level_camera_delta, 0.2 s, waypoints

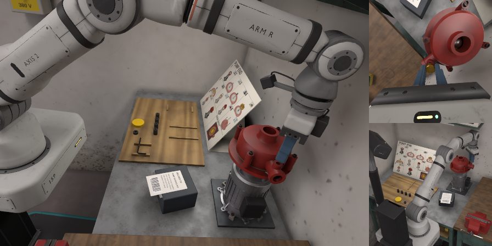R 260 323 371, 0 100 0, 56 1 83, 22. Base. Camera 637, 6 58 81, 99 -11 0

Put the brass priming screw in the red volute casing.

R500502500500500500479 B500500500
